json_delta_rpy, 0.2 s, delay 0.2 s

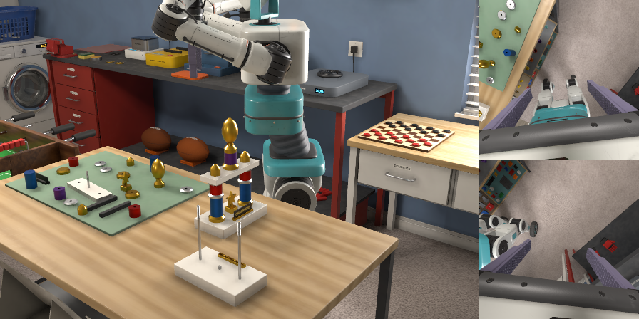R 140 -507 1093, 0 0 -100, 0 -100 0, 128. L 304 -32 1154, 0 0 -100, 0 -100 0, 128. Base. Camera 84 1761 1506, 4 -93 -35, -100 -4 -1

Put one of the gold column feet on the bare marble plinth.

{"base": {"forward": 14.8, "left": 0.1, "turn_left": 2.2}}
